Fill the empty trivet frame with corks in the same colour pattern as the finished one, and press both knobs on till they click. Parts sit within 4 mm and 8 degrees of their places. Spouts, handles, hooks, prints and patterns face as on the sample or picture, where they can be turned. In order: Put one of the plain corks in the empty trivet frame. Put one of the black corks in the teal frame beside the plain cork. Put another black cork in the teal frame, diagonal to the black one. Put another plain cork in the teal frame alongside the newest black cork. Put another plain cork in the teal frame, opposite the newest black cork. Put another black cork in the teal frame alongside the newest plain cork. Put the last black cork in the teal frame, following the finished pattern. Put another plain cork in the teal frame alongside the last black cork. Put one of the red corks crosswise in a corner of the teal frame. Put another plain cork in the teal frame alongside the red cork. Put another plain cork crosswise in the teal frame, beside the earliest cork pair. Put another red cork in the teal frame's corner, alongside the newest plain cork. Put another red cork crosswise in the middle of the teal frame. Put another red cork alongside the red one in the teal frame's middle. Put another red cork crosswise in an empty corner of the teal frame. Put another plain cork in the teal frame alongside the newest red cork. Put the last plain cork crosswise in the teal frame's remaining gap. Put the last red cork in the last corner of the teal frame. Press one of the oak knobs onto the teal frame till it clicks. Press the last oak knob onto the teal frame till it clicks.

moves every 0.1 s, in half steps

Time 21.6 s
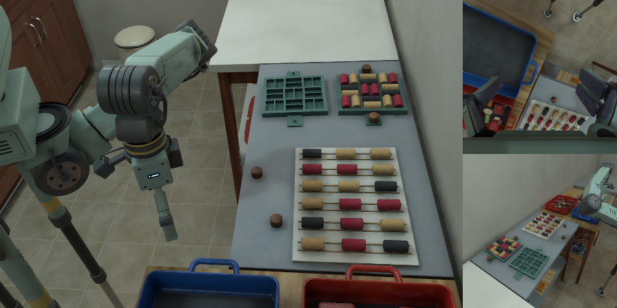C542 R455650381500600500474500597120e464621465

hold
B504503500
B514511500
B527521500
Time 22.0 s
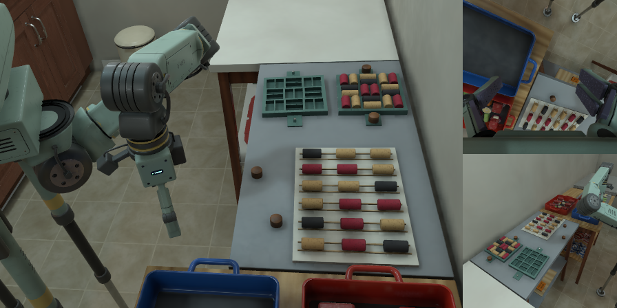C542 R458650384500600500474500597120e466621467

B537528499
B542531499
B540530499
B534526500
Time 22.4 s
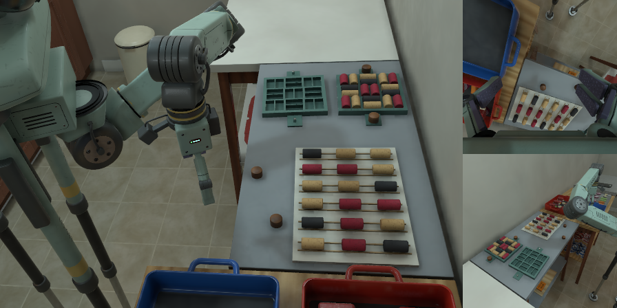C542 R471651401500600500475500597120e478621483

B521517500
B508506500
hold
hold
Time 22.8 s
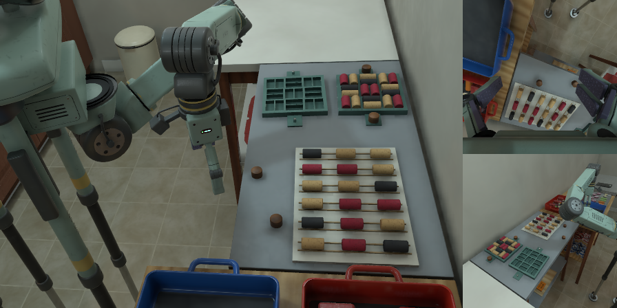C542 R474650404500600500475500597120e483621489

hold
hold
hold
R514506511500494500460
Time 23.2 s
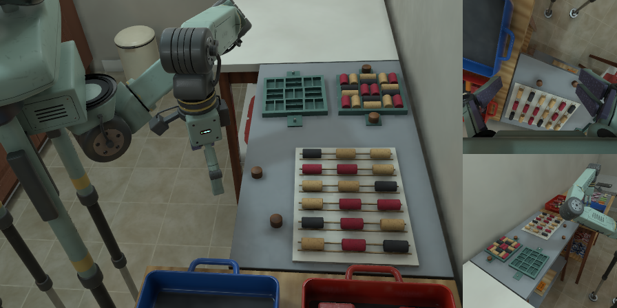C542 R474650404500600500474500597120e482621488

R532514524500486500460
R551522537500476500460
R561526545500472500460e480518545
R574530553500466500460e461498557
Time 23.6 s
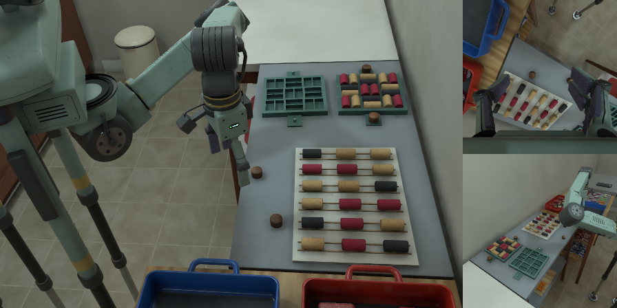C542 R485655412500600500458500591096e480625496

R584534559500462500460e456494557
R588536564499460498463
R589538563499458498500
R587538562502458499500
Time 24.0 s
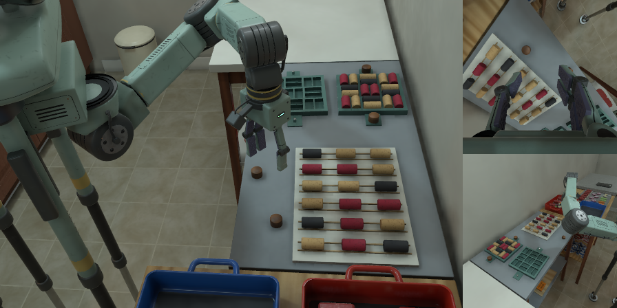C542 R504663426499600500433500574059e473626506

R589538563502460499500
R587536562501460498500
R588536564499460498500
R589536561499460498500
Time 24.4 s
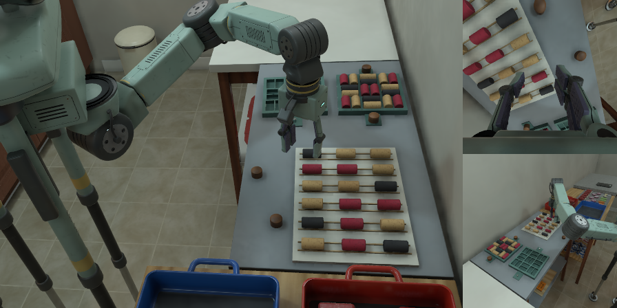C542 R520670437499600500416499555054e471631510

R589538561501460498500
R589538563501458498500
R586536560501460498500
R575532551499466498500
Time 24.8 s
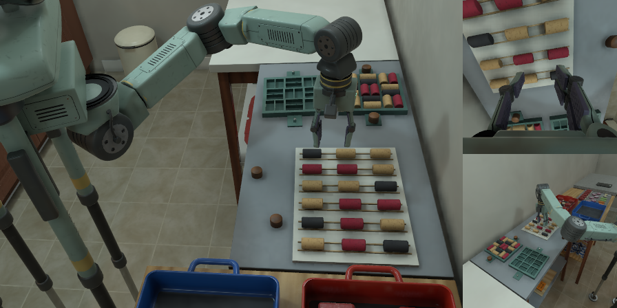C542 R540679452499600500403499525054e472634510

R562528542499472498500
R541524527501480498500
R523518514501486498500
R509514504
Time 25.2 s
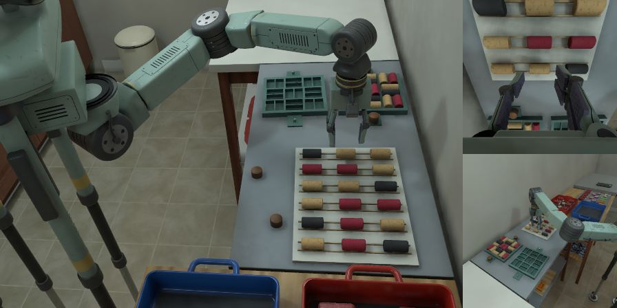C542 R547683458500600500401500512054e474637509

R504508499
hold
R499500498500500500500
hold
hold
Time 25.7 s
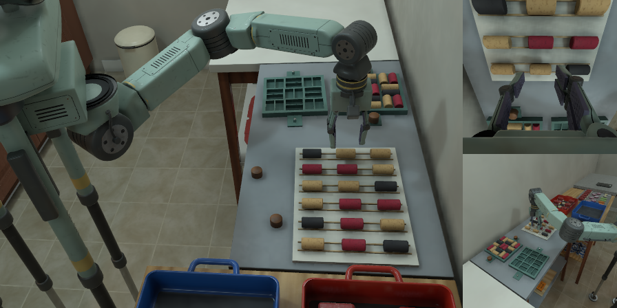C542 R548684458500600500401500512054e474637509

R499510498
R498522499
R498530501500498500500
R498528501
